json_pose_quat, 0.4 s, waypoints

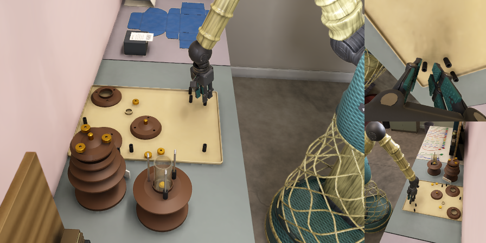R 526 -483 871, -21 -6 -98, 25 -97 0, 28. Base. Camera 1189 420 1765, -39 -62 -69, -87 49 5
{"arm": {"position": [0.526, -0.483, 0.871], "rotation": [0.014, 0.986, 0.127, -0.106], "gripper": 0.028}, "base": [0.000, 0.000, 0.000]}

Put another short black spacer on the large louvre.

{"arm": {"position": [0.528, -0.483, 0.841]}}
